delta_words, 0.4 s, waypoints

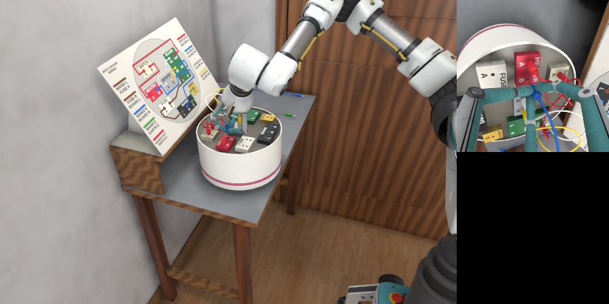R -40 609 897, -21 88 43, -55 -47 69, 5, tips 0 -6 197, 10 4 199, -9 1 198. Base. Camera 1553, -4 61 79, 100 7 0

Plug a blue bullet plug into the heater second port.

R left 1 down 11 away 1 close 4t500508497i482492493m517494494 B500500500
